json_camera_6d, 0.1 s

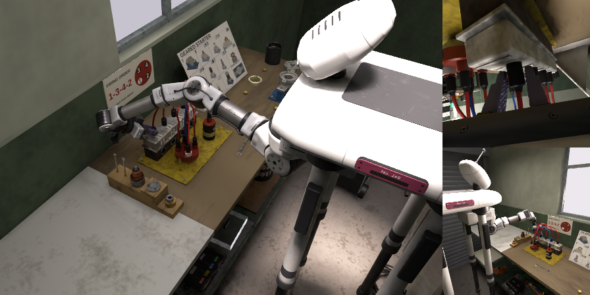R -275 -70 1556, 60 11 79, -62 -55 55, 26. Base. Camera 1145, 4 -73 -68
{"arm": {"position": [-0.275, -0.070, 1.556], "rotation": [-0.499, 0.826, 0.263, -0.622, -0.553, 0.554], "gripper": 0.026}, "base": [0.000, 0.000, 0.000]}

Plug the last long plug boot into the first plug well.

{"arm": {"position": [-0.275, -0.071, 1.556], "rotation": [-0.499, 0.826, 0.262, -0.623, -0.553, 0.554], "gripper": 0.030}, "base": [0.000, 0.000, 0.000]}
